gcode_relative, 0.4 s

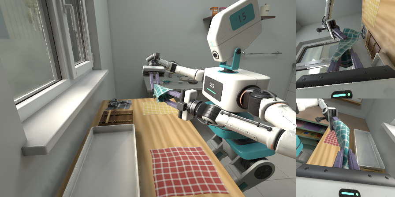R 455 -32 235, 3 85 -53, 100 2 8, 17. L 425 81 233, 55 -84 3, 6 0 -100, 36. Base. Camera 561 803 485, -7 -94 -34, -100 8 -1

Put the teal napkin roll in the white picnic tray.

T1 G91 G1 X0.0 Y0.0 Z0.0 A0.0 B0.0 C0.0 S14.0
T2 G91 G1 X-7.1 Y13.8 Z-3.5 A0.2 B-4.2 C0.0 S38.6
